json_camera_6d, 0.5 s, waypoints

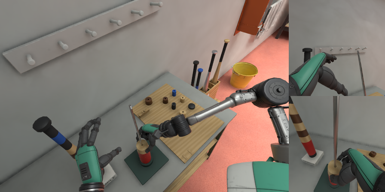R -7 217 680, -32 85 42, -63 -52 57, 30, tips 15 15 124, 15 76 125, 6 45 63, -10 43 56, -22 42 51. L -114 125 480, 26 -39 89, 54 82 20, 96, tips 15 12 123, 21 -106 124, 4 -106 125, -13 -107 122, -28 -104 102. Base. Camera 839, -11 -66 -75
{"right": {"position": [-0.007, 0.217, 0.680], "rotation": [-0.706, 0.084, -0.703, -0.633, -0.520, 0.573], "gripper": 0.030, "thumb": [0.015, 0.015, 0.124], "index": [0.015, 0.076, 0.125], "middle": [0.006, 0.045, 0.063], "ring": [-0.010, 0.043, 0.056], "little": [-0.022, 0.042, 0.051]}, "left": {"position": [-0.114, 0.125, 0.480], "rotation": [0.803, -0.425, -0.417, 0.537, 0.819, 0.200], "gripper": 0.096, "thumb": [0.015, 0.012, 0.123], "index": [0.021, -0.106, 0.124], "middle": [0.004, -0.106, 0.125], "ring": [-0.013, -0.107, 0.122], "little": [-0.028, -0.104, 0.102]}, "base": [0.000, 0.000, 0.000]}

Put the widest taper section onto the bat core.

{"right": {"position": [-0.006, 0.215, 0.680], "rotation": [-0.707, 0.086, -0.702, -0.633, -0.519, 0.574], "gripper": 0.032, "thumb": [0.015, 0.014, 0.124], "index": [0.015, 0.078, 0.125], "middle": [0.006, 0.045, 0.062], "ring": [-0.011, 0.043, 0.056], "little": [-0.021, 0.041, 0.051]}, "left": {"position": [-0.114, 0.125, 0.480], "rotation": [0.804, -0.425, -0.417, 0.537, 0.819, 0.200], "gripper": 0.096, "thumb": [0.015, 0.012, 0.123], "index": [0.021, -0.106, 0.124], "middle": [0.004, -0.106, 0.125], "ring": [-0.013, -0.107, 0.122], "little": [-0.028, -0.104, 0.102]}, "base": [0.000, 0.000, 0.000]}
